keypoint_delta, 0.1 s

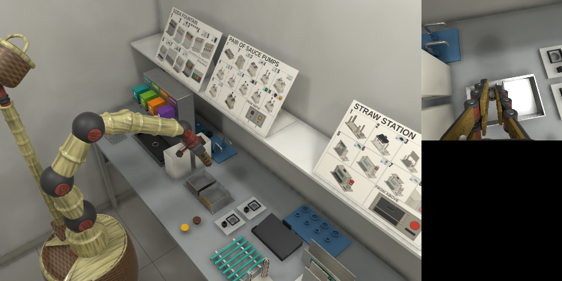R -34 1214 1250, 36 90 22, 50 1 -87, 11. Base. Camera 1398, -1 65 76, 100 2 0

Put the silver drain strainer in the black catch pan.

R441490535499498499496499508 B500500500
